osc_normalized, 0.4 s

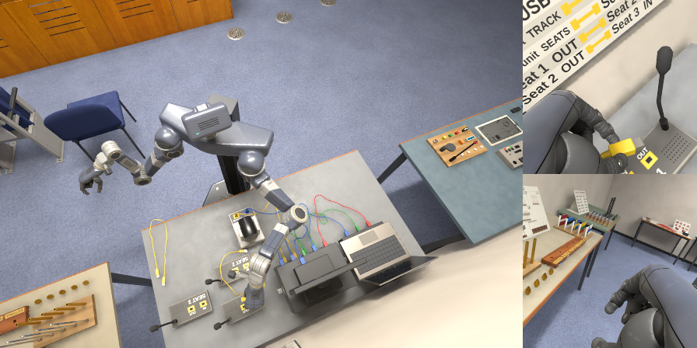R 412 -470 314, 47 -2 -88, 61 -72 34, 18, tips 15 24 124, 15 70 126, 6 44 74, -10 40 66, -21 39 59. L 617 370 238, 8 -22 -97, -93 -37 0, 3, tips 19 -35 124, 18 -60 126, 7 -45 63, -10 -43 56, -22 -42 51. Base. Camera 594 429 1477, -40 -14 -90, -32 95 0

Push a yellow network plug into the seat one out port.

[0.000, 0.000, 0.000, 0.000, 0.000, 0.000, 0.63, 0.000, 0.000, 0.000, 0.000, 0.000, 0.000, 0.000, 0.000, 0.000, 0.000, 0.000, 0.000, 0.000, 0.000, 0.000, 0.045, -0.015, -0.133, 0.339, 0.071, -0.376, 1.00, 0.000, 0.000, 0.000, 0.000, 0.000, 0.000, 0.000, 0.000, 0.000, 0.000, 0.000, 0.000, 0.000, 0.000, 0.000, 0.000, 0.000, 0.000]
